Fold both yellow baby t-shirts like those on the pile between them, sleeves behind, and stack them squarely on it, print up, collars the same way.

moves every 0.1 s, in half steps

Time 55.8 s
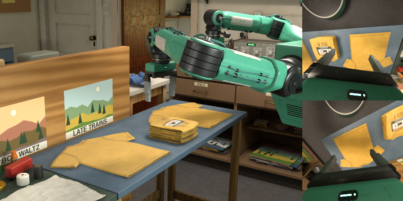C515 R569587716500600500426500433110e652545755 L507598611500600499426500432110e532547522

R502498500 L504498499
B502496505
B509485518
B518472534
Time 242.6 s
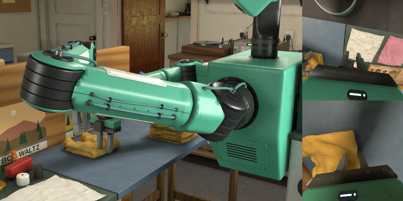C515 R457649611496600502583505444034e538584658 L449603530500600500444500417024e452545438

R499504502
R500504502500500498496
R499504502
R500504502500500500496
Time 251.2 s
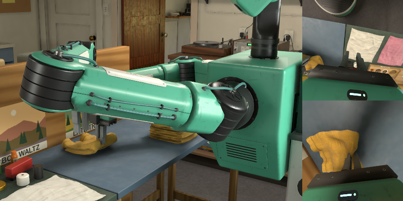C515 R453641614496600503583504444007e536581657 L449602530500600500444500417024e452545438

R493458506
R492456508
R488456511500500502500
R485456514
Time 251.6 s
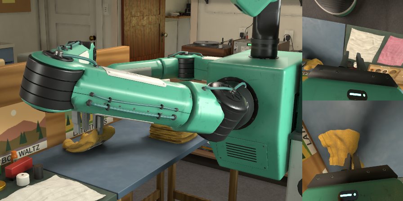C515 R450632616496600503583505444007e535576656 L449603530500600500444500417024e452545438

R481454515
R479456515502500501500
R477458516503500503500
R477460518
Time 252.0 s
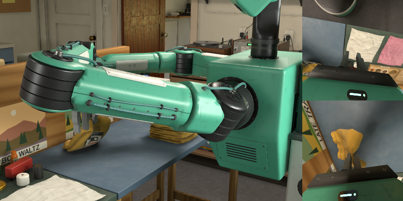C515 R445623619494600504582507444007e533571654 L448603530500600500444500417024e452545438

R476462520501500504500
R474462520
R479462515503500503500
R486462511503500503500
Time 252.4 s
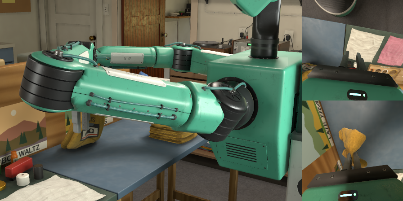C515 R439615623492600505582509444007e531567651 L448603530500600500444500417024e452545438

R496462507503498503500
R500460502503496503500
R504460499503492503500
R504462499503490503500
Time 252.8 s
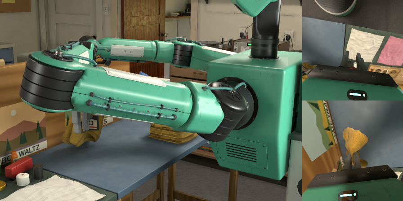C515 R439607624490599507584512448007e531562651 L449603530500600500444500417024e452545438

R506466499502492501500
R508470498502492501500
R506480499
hold
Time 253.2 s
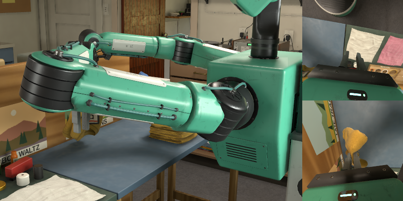C515 R439602623489599508587514452007e532559651 L449602530500600500444500417024e452545438

hold
hold
hold
hold
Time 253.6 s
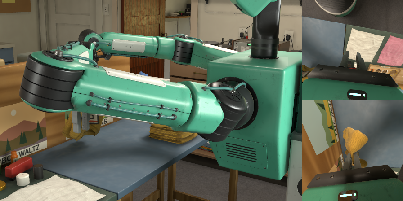C515 R439602623489599508586514452007e532559651 L449603530500600500444500417024e452545438

hold
hold
hold
hold
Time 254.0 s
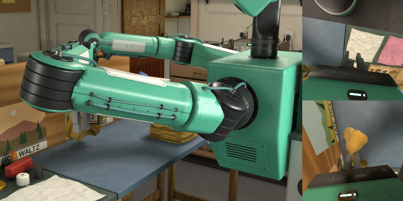C515 R439602623489599508586513452007e532559651 L449603530500600500444500417024e452545438

hold
hold
hold
hold
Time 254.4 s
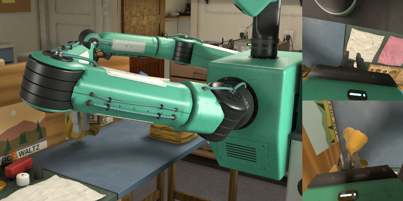C515 R439602623489599508586513452007e532559651 L449603530500600500444500417024e452545438

hold
hold
hold
hold
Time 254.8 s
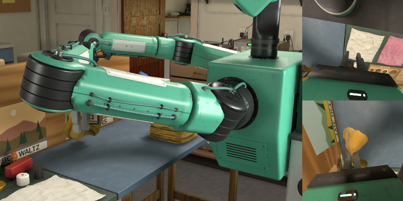C515 R439602623489599508586513452007e532559651 L449603530500600500444500417024e452545438

hold
hold
R506492499502488500500
R507486496502478500500
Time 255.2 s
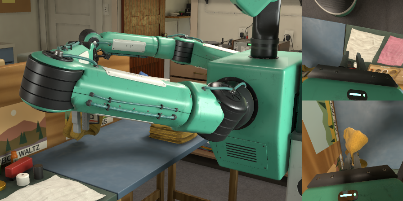C515 R440601623489599508589514457007e532559651 L448603530500600500444500417024e452545438

R507482496504472499500
R508480498503468497500
R508478498503466497500
R508478498503464497500
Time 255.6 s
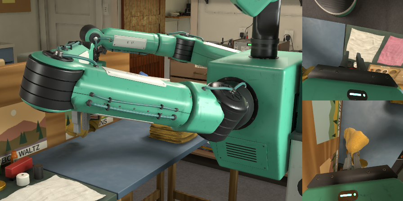C515 R441597622489599508597513480007e532557651 L449603530500600500444500417024e452545438

R507478496505460497500
R507478496505458497500
R507478496503456497500
R508476498503454497500
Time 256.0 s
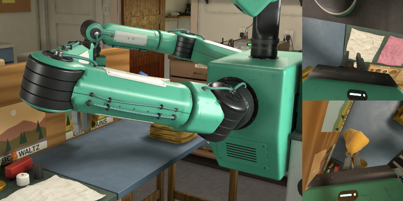C515 R442593622489599507599510513007e533555651 L449603530500600500444500417024e452545438

R508476498505452497500
R507478496505452497500
R507478496505450497500
R506480499505448497500
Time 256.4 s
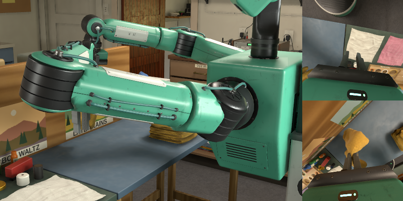C515 R443588621489599508587506549007e533552651 L449603530500600500444500417024e452545438

R506482499505446497500
R506482499507446496500
R504484499507446496500
R504486501505446497500
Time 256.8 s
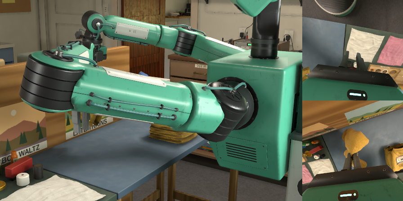C515 R443585621488599508561501580007e533551650 L449603530500600500444500417024e452545438

R504490501505444497500
R502490501507444496500
R502490501507446496500
R502492501505446497500
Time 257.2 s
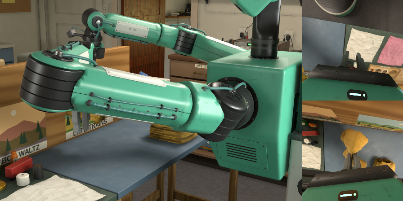C515 R443583621488599508523495597007e533550650 L449603530500600500444500417024e452545438

R500492502505446497500
R500492502507448496500
R500492502507448496500
R500494502507448496500
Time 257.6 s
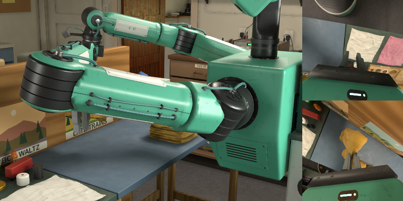C515 R442582621488599508483490598007e533549649 L449603530500600500444500417024e452545438

R500494502505450497500
R500494502506452499500
R499494502506456499500
R499494502506458499500
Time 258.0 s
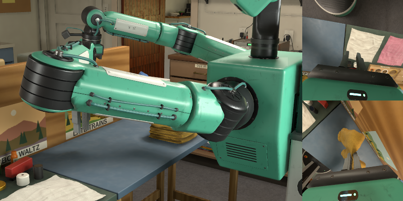C515 R442581622487599509450486586007e533549649 L449603530500600500444500417024e452545438

R499496502505458497500
R499496504505460497500
R499496504506464499500
R500496502506468499500
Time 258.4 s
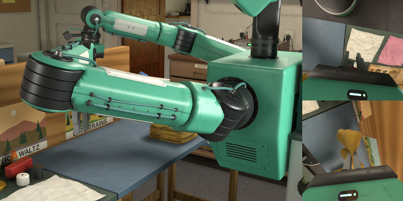C515 R441581622486599509428484567007e533549649 L448603530500600500444500417024e452545438

R500498502506470499500
R500498502504474499500
R500498502502486500500
hold
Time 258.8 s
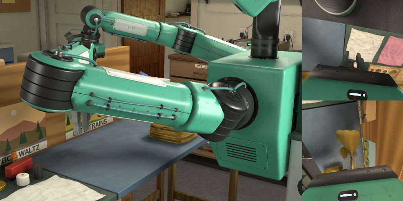C515 R440581623486598510418483555007e533549649 L449603530500600500444500417024e452545438

hold
R504498499500500500500
hold
hold
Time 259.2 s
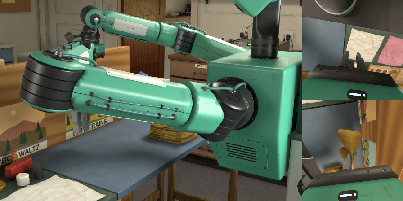C515 R440581623486599510418483555007e532549648 L449603530500600500444500417024e452545438

hold
hold
hold
B499498500
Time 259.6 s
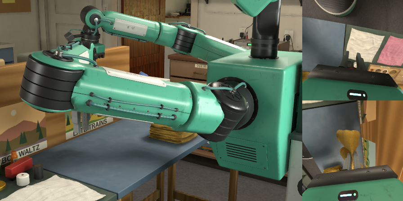C515 R440581623486599510418483555007e532549648 L449603530500600500444500417024e452545438

B497491500
B495479500
B492468500
R508496508 B489458500
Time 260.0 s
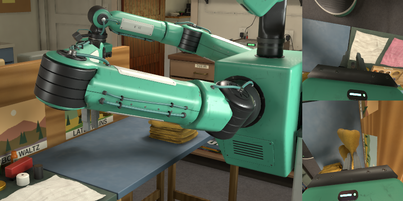C515 R446581628486599510418483555007e539549654 L454603535500600501444501417024e459545443

B487450499
B485444500
B484440500
R504498499 B484438500
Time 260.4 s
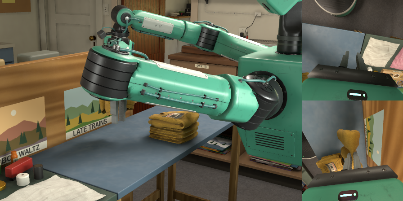C515 R465581645486599510418483555007e558549671 L473602552500600500444500417024e477545460

B484438499
B484440499
B485443500
B486450500
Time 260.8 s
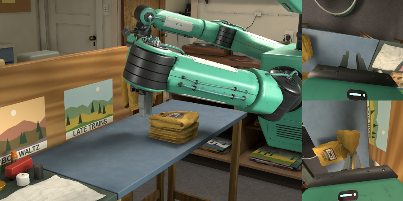C515 R488581665486598510419483555007e578549688 L496602572500600500444500417024e497545478

B488458500
B491467499
B495478500
B498489500
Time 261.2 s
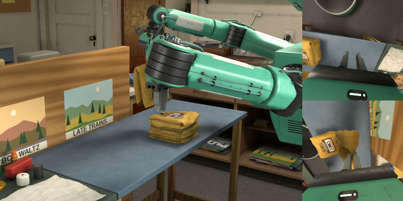C515 R498581674485598509419483556007e590549699 L506602581500600500444500417024e509545488

hold
hold
hold
hold
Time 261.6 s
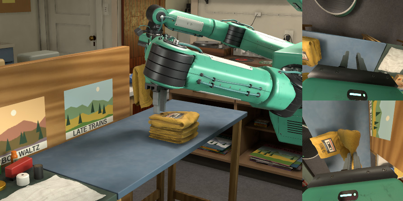C515 R497581673486599510419483555007e590549699 L506603580500600500444501417024e509545488

hold
hold
hold
hold
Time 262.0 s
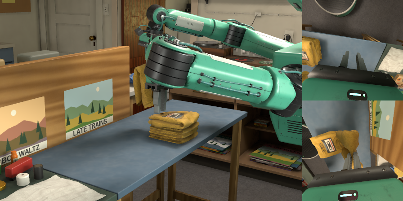C515 R498581674486599510419483555007e590549699 L506603581500600500444500417024e509545489

hold
hold
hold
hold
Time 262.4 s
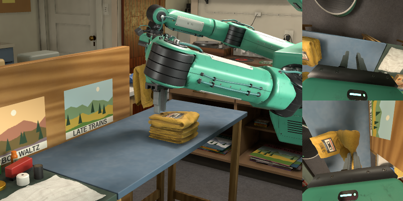C515 R498581674486599510419483555007e590549699 L506603581500600500444500417024e509545489

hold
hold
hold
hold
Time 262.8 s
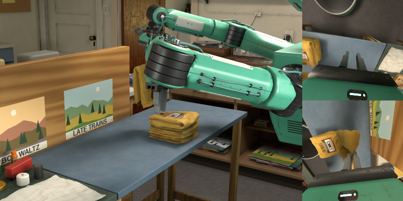C515 R498581674486599510419483555007e590549699 L506603581500600500444500417024e509545489

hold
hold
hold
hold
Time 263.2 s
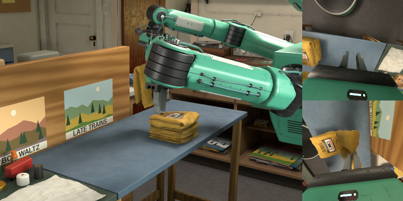C515 R498581674486599510419483555007e590549699 L506603581500600500444500417024e509545489

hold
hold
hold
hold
